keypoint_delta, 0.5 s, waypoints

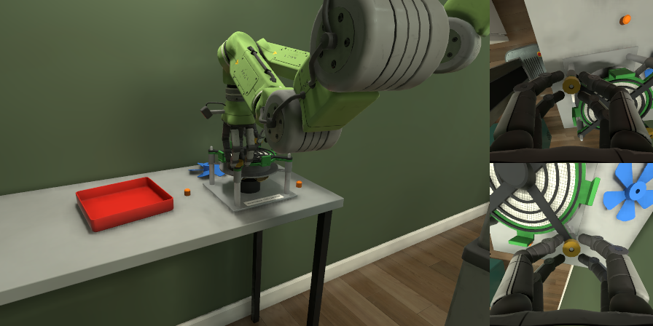R 48 246 970, 0 100 0, -70 0 72, 22, tips 18 -19 146, 18 19 147, -18 19 147, -18 -19 147. L -15 245 746, 0 100 0, -32 0 95, 21, tips 18 18 147, 18 -19 147, -18 -19 147, -18 19 147. Base. Camera 1205, 1 32 95, 100 -2 0

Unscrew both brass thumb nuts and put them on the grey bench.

R500503500487499514514499487t500510500i500489500m500489500r500511500 L501502500505500484493500517t500492500i500509500m500509500r500491500 B500500500
